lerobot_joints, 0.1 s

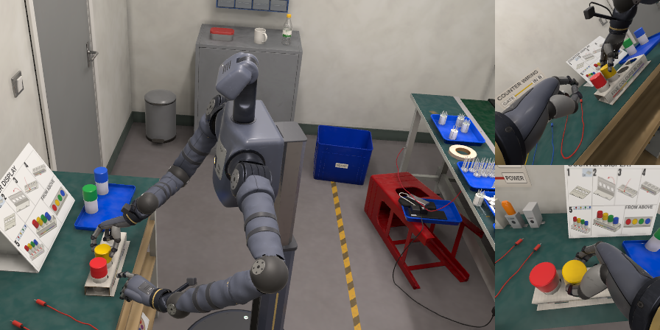R joints 27 10 -60 104 -13 -83 109, 516 49 102, 32 47 -82, 82 -58 -1, 48, tips 16 13 124, 24 77 126, 6 77 126, -10 43 56, -22 41 51. L joints 15 83 -60 110 40 24 19, 439 283 121, 44 -42 -79, -57 54 -61, 0, tips 33 -78 94, 29 -110 121, 5 -40 64, -10 -38 59, -22 -37 54. Torso joints 824. Base. Camera 428 1483 1342, -22 -82 -53, -97 22 7
{"right_j1.pos": 26.8, "right_j2.pos": 9.7, "right_j3.pos": -59.8, "right_j4.pos": 103.9, "right_j5.pos": -13.3, "right_j6.pos": -83.1, "right_j7.pos": 108.7, "right_grip.pos": 50, "right_thumb_x.pos": 15.6, "right_thumb_y.pos": 13.4, "right_thumb_z.pos": 124.5, "right_index_x.pos": 23.8, "right_index_y.pos": 76.5, "right_index_z.pos": 125.6, "right_middle_x.pos": 6.2, "right_middle_y.pos": 76.9, "right_middle_z.pos": 125.5, "right_ring_x.pos": -10.2, "right_ring_y.pos": 42.9, "right_ring_z.pos": 56.1, "right_little_x.pos": -21.8, "right_little_y.pos": 41.5, "right_little_z.pos": 51.1, "left_j1.pos": 15.3, "left_j2.pos": 82.8, "left_j3.pos": -60.2, "left_j4.pos": 109.8, "left_j5.pos": 40.4, "left_j6.pos": 24.4, "left_j7.pos": 18.9, "left_grip.pos": 0, "left_thumb_x.pos": 32.8, "left_thumb_y.pos": -78.0, "left_thumb_z.pos": 94.5, "left_index_x.pos": 29.1, "left_index_y.pos": -109.9, "left_index_z.pos": 121.3, "left_middle_x.pos": 5.3, "left_middle_y.pos": -40.3, "left_middle_z.pos": 64.3, "left_ring_x.pos": -9.8, "left_ring_y.pos": -37.6, "left_ring_z.pos": 58.8, "left_little_x.pos": -21.7, "left_little_y.pos": -37.3, "left_little_z.pos": 54.1, "t1.pos": 823.6, "forward.pos": 0.0, "left.pos": 0.0, "turn_left.pos": 0.0}

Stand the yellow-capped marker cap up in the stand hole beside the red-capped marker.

{"right_j1.pos": 26.8, "right_j2.pos": 9.7, "right_j3.pos": -59.7, "right_j4.pos": 104.0, "right_j5.pos": -13.3, "right_j6.pos": -83.1, "right_j7.pos": 108.7, "right_grip.pos": 53, "right_thumb_x.pos": 15.6, "right_thumb_y.pos": 11.4, "right_thumb_z.pos": 124.5, "right_index_x.pos": 23.8, "right_index_y.pos": 78.5, "right_index_z.pos": 125.6, "right_middle_x.pos": 6.2, "right_middle_y.pos": 78.9, "right_middle_z.pos": 125.6, "right_ring_x.pos": -10.4, "right_ring_y.pos": 43.2, "right_ring_z.pos": 56.0, "right_little_x.pos": -21.3, "right_little_y.pos": 41.0, "right_little_z.pos": 51.4, "left_j1.pos": 15.3, "left_j2.pos": 82.8, "left_j3.pos": -60.2, "left_j4.pos": 109.8, "left_j5.pos": 40.3, "left_j6.pos": 24.4, "left_j7.pos": 19.0, "left_grip.pos": 0, "left_thumb_x.pos": 32.9, "left_thumb_y.pos": -77.5, "left_thumb_z.pos": 94.9, "left_index_x.pos": 29.0, "left_index_y.pos": -110.0, "left_index_z.pos": 121.3, "left_middle_x.pos": 5.4, "left_middle_y.pos": -40.2, "left_middle_z.pos": 65.0, "left_ring_x.pos": -9.9, "left_ring_y.pos": -37.9, "left_ring_z.pos": 59.1, "left_little_x.pos": -21.5, "left_little_y.pos": -37.4, "left_little_z.pos": 55.0, "t1.pos": 823.6, "forward.pos": 0.1, "left.pos": 0.0, "turn_left.pos": 0.0}
